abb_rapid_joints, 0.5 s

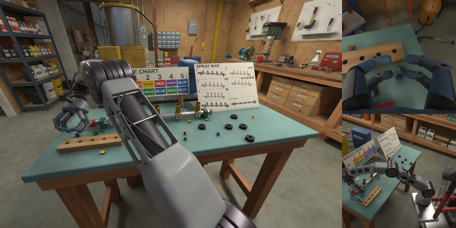R joints 4 52 53 31 108 -45, 928 80 43, -48 53 -70, 74 67 -1, 27, tips 18 -22 131, 18 22 131, -18 21 130, -18 -21 131. Torso joints 225. Base. Head -47 27. Camera 313 123 366, 61 -65 -46, -73 -68 0
MoveAbsJ [4.1,51.5,53.5,31.1,108.4,-45.0], vmax, fine, tool0;
g_MoveTo 27.2;
Set_thumb [18.4,-21.5,130.8];
Set_index [18.4,21.6,131.0];
Set_middle [-18.4,21.2,130.4];
Set_ring [-18.4,-21.1,130.5];
Set_torso [224.6];
Set_base [0.0,0.0,0.0];
Set_head [-46.8,27.5];

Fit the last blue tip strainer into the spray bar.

MoveAbsJ [4.0,51.9,55.5,30.7,106.3,-46.2], vmax, fine, tool0;
g_MoveTo 27.3;
Set_thumb [18.4,-21.9,130.8];
Set_middle [-18.4,22.0,130.2];
Set_ring [-18.4,-21.6,130.4];
Set_base [-0.1,-0.1,0.0];
